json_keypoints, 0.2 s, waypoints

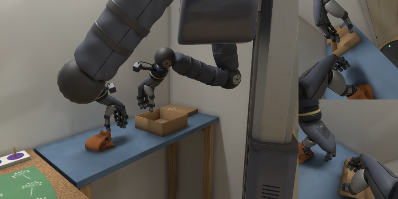R 305 -152 127, -1 0 -100, 80 -60 0, 46, tips 14 16 124, 21 77 126, 4 77 126, -12 78 121, -28 80 110. L 403 -71 63, 2 4 -100, 36 93 4, 56, tips 15 -12 124, 21 -83 125, 4 -82 126, -12 -83 122, -28 -85 109. Base. Camera -8 660 357, 34 -91 -22, -94 -34 -3
{"right": {"points": [305.6, -152.1, 247.3, 278.5, -132.5, 127.4, 331.3, -171.8, 127.1], "thumb": [14.4, 16.3, 124.4], "index": [21.0, 76.8, 125.7], "middle": [4.1, 77.4, 125.6], "ring": [-12.3, 77.6, 121.4], "little": [-27.8, 79.5, 109.7]}, "left": {"points": [400.8, -76.2, 182.8, 416.2, -36.0, 64.6, 389.2, -106.5, 61.3], "thumb": [15.1, -11.9, 124.4], "index": [21.2, -82.6, 125.3], "middle": [4.0, -82.4, 125.5], "ring": [-12.3, -83.0, 121.9], "little": [-27.6, -85.4, 109.0]}, "base": [0.0, 0.0, 0.000]}

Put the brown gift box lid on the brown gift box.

{"right": {"points": [305.6, -151.7, 247.4, 278.6, -132.1, 127.5, 331.3, -171.4, 127.2], "thumb": [14.6, 16.1, 124.4], "index": [21.0, 77.0, 125.7], "middle": [4.1, 77.5, 125.5], "ring": [-12.2, 77.8, 121.4], "little": [-27.8, 79.7, 109.6]}, "left": {"points": [405.2, -65.1, 196.8, 420.6, -25.8, 77.2, 390.5, -102.5, 76.5], "thumb": [15.1, -8.9, 124.4], "index": [21.2, -85.6, 125.3], "middle": [4.0, -85.4, 125.5], "ring": [-12.3, -86.0, 121.9], "little": [-27.6, -87.4, 109.0]}}
